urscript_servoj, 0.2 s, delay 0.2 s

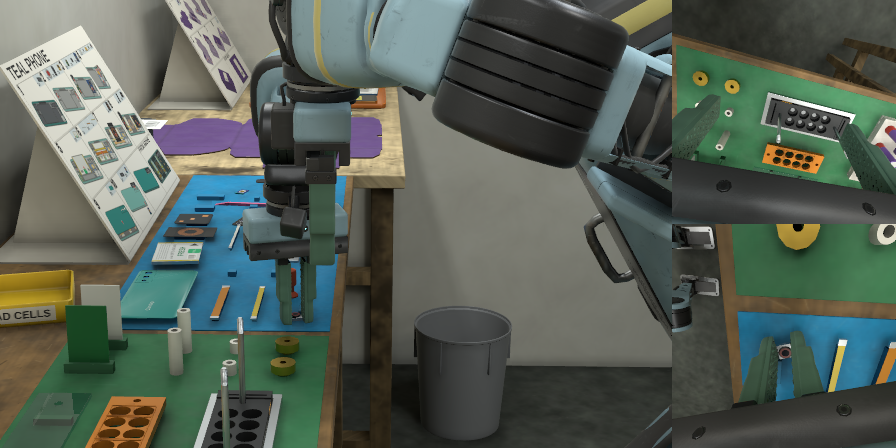R joints 122 11 -102 100 -90 79 -18, 439 13 12, 0 0 -100, 96 28 0, 14. L joints 148 57 -100 126 110 -92 71, 396 238 182, 1 -1 -100, -4 100 -1, 110. Torso joints 366. Base. Camera 346 1180 477, 4 -95 -29, -100 -4 0
servoj([2.1292, 0.1961, -1.7716, 1.7517, -1.5715, 1.3741, -0.3057]) # right
rq_move(223) # right
servoj([2.5897, 0.9923, -1.7478, 2.2052, 1.9241, -1.5998, 1.2334]) # left
rq_move(0) # left
set_torso([0.366])
set_base([0.000, 0.000, 0.0000])

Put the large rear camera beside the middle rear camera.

servoj([2.1974, 0.3116, -1.7527, 1.8391, -1.5141, 1.3997, -0.4680]) # right
rq_move(227) # right
set_base([0.000, 0.000, -0.0003])
